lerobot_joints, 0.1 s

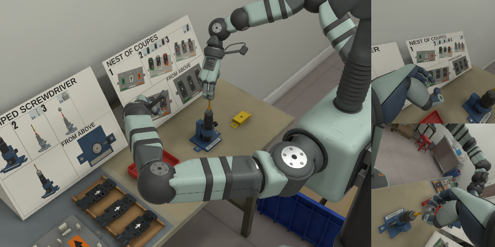R joints 128 14 43 87 5 -54 -94, 475 3 218, 1 0 -100, -37 93 0, 21, tips 12 22 104, 20 55 105, 5 55 106, -8 37 47. L joints 103 61 76 100 31 -15 -34, 552 163 209, -13 -70 -71, -99 17 1, 8, tips 14 -25 90, 15 -54 91, 5 -37 62, -8 -34 55. Torso joints 714. Base. Camera -213 866 1114, 50 -54 -68, -73 -68 1
{"right_j1.pos": 128.3, "right_j2.pos": 13.6, "right_j3.pos": 43.3, "right_j4.pos": 86.6, "right_j5.pos": 5.3, "right_j6.pos": -54.4, "right_j7.pos": -94.2, "right_grip.pos": 26, "right_thumb_x.pos": 12.3, "right_thumb_y.pos": 21.8, "right_thumb_z.pos": 104.3, "right_index_x.pos": 19.9, "right_index_y.pos": 54.8, "right_index_z.pos": 105.2, "right_middle_x.pos": 4.7, "right_middle_y.pos": 55.3, "right_middle_z.pos": 105.8, "right_ring_x.pos": -8.3, "right_ring_y.pos": 36.5, "right_ring_z.pos": 47.1, "left_j1.pos": 103.0, "left_j2.pos": 61.0, "left_j3.pos": 76.4, "left_j4.pos": 100.0, "left_j5.pos": 31.2, "left_j6.pos": -15.3, "left_j7.pos": -34.3, "left_grip.pos": 10, "left_thumb_x.pos": 14.3, "left_thumb_y.pos": -24.6, "left_thumb_z.pos": 90.4, "left_index_x.pos": 15.0, "left_index_y.pos": -53.8, "left_index_z.pos": 91.3, "left_middle_x.pos": 5.3, "left_middle_y.pos": -36.5, "left_middle_z.pos": 62.2, "left_ring_x.pos": -8.2, "left_ring_y.pos": -33.9, "left_ring_z.pos": 55.1, "t1.pos": 713.6, "forward.pos": 0.0, "left.pos": 0.0, "turn_left.pos": 0.0}

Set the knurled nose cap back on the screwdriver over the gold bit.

{"right_j1.pos": 127.3, "right_j2.pos": 13.4, "right_j3.pos": 42.6, "right_j4.pos": 87.0, "right_j5.pos": 4.9, "right_j6.pos": -53.1, "right_j7.pos": -94.9, "right_grip.pos": 7, "right_thumb_x.pos": 13.4, "right_thumb_y.pos": 34.0, "right_thumb_z.pos": 101.2, "right_index_x.pos": 18.8, "right_index_y.pos": 48.8, "right_index_z.pos": 103.6, "right_middle_x.pos": 4.7, "right_middle_y.pos": 48.8, "right_middle_z.pos": 103.3, "right_ring_x.pos": -8.3, "right_ring_y.pos": 36.6, "right_ring_z.pos": 47.1, "left_j1.pos": 103.0, "left_j2.pos": 61.0, "left_j3.pos": 76.4, "left_j4.pos": 100.0, "left_j5.pos": 31.1, "left_j6.pos": -15.3, "left_j7.pos": -34.3, "left_grip.pos": 10, "left_thumb_x.pos": 14.4, "left_thumb_y.pos": -24.4, "left_thumb_z.pos": 90.3, "left_index_x.pos": 14.9, "left_index_y.pos": -53.7, "left_index_z.pos": 91.3, "left_middle_x.pos": 5.3, "left_middle_y.pos": -36.6, "left_middle_z.pos": 62.3, "left_ring_x.pos": -8.2, "left_ring_y.pos": -34.2, "left_ring_z.pos": 54.9, "t1.pos": 713.7, "forward.pos": 0.0, "left.pos": 0.0, "turn_left.pos": 0.0}
